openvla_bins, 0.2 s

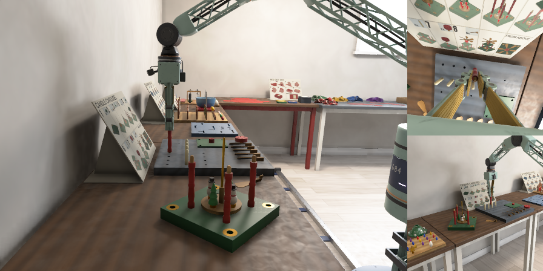R -137 -46 1205, -3 97 23, -6 -23 97, 17. Camera 381, 3 -97 -22

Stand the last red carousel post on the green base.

128 113 121 128 128 128 13
